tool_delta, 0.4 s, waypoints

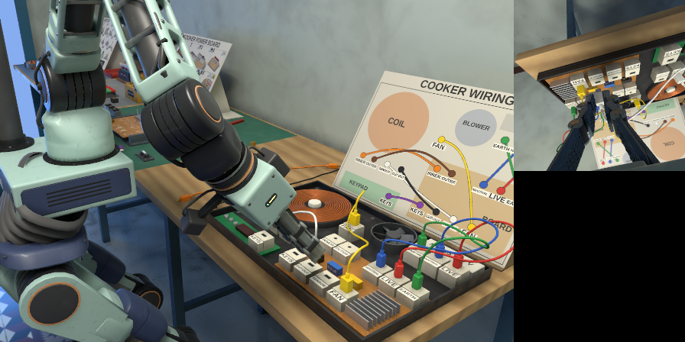R 71 349 576, 53 76 36, -56 -1 83, 15. Base. Camera 1257, 0 38 93, 100 0 0

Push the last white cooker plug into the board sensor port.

R497499538501500500485 B500500500
